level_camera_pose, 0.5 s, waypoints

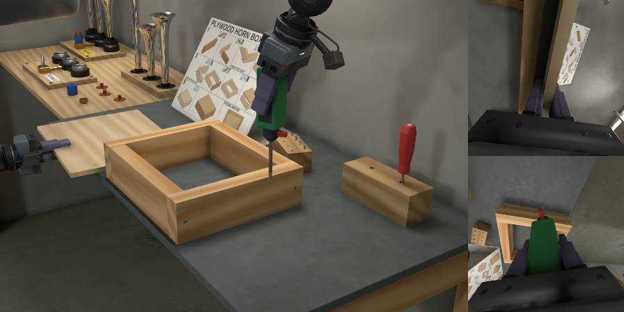R 59 330 1002, -28 94 19, -56 0 -83, 46. L -442 606 1462, 88 0 47, 0 -100 0, 16. Base. Camera 612, 0 40 92, 100 0 0
R515583501472594519444500417046 L390651616588500547500400500016 B500500500

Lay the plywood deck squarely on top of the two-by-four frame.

R515582501472594519444500417036 L390644615588493548494400497000
